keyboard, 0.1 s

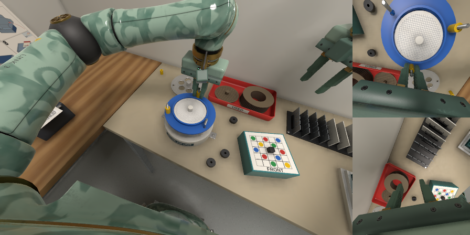R 379 241 280, -1 100 1, 26 1 -96, 42. L 73 306 306, 0 100 1, -89 0 45, 13. Base. Head 17 56. Camera 407, 0 83 56, 100 0 0

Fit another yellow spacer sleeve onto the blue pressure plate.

L> z17
